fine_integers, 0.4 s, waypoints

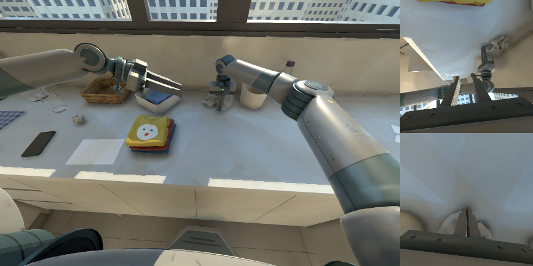R 788 -41 30, 13 0 -99, -2 100 0, 4. L 585 136 255, 28 -84 -47, 95 31 0, 37. Base. Head 6 48. Camera 136 10 519, 67 7 -74, 10 -99 0
78756,-4114,3000,-312,30064,-51,449,58517,13636,25522,12616,17424,-7538,3656,0,0,0,1002,8292

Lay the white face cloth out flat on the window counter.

77305,-4732,19299,-3781,27217,910,460,58465,13636,25557,12616,17421,-7531,3656,2,-4,2,997,8291
